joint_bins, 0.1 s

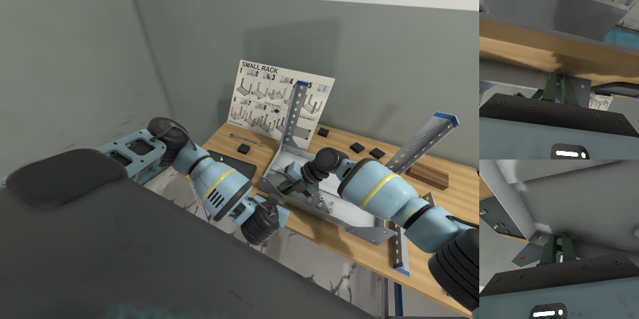R joints 84 7 -88 59 104 -64 -141, 494 67 24, -24 51 -83, -1 -85 -52, 12. L joints 86 23 -114 114 9 -86 111, 455 71 19, 76 0 -65, 1 100 2, 12. Torso joints 477. Base. Head 28 49. Camera 133 37 575, 58 31 -75, 47 -88 0

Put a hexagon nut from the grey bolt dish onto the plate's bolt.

128 128 128 128 128 128 128 0 129 124 127 125 132 121 122 0 128 128 128 128 128 128
